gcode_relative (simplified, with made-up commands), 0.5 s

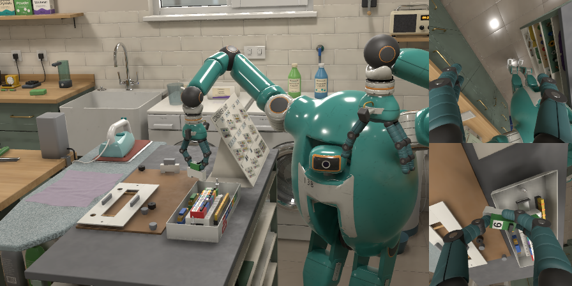R 256 -437 1025, 0 1 -100, -24 97 1, 27, tips 0 -24 145, 12 10 143, -12 30 147. L 409 305 1243, 0 0 -100, 0 -100 0, 126, tips 0 75 145, 12 -74 147, -12 -74 147. Base. Camera 1438 826 1647, -68 -67 -30, -69 72 -5

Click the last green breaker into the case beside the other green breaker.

T1 G91 G1 X-6.1 Y64.5 Z-40.3 A-0.4 B-0.2 C25.6 S12.3
